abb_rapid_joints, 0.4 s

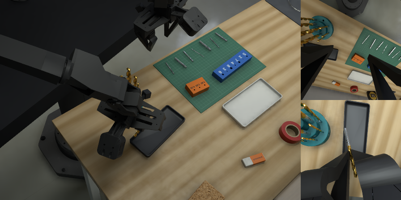R joints 37 25 90 14 50 102, 445 -139 883, 11 30 -95, 95 26 19, 4. L joints 58 37 49 -3 95 56, 352 34 982, 4 4 -100, 3 100 4, 66. Camera 659 -449 1566, -30 47 -83, 77 63 8
T_ROB_R: MoveAbsJ [36.6,25.2,90.4,13.7,49.6,102.1], vmax, fine, tool0;
T_ROB_R: g_MoveTo 4.4;
T_ROB_L: MoveAbsJ [57.5,37.0,48.9,-3.3,95.0,55.6], vmax, fine, tool0;
T_ROB_L: g_MoveTo 66.0;

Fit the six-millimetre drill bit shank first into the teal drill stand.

T_ROB_R: MoveAbsJ [43.0,16.6,98.8,-5.4,50.0,112.6], vmax, fine, tool0;
T_ROB_R: g_MoveTo 0.3;
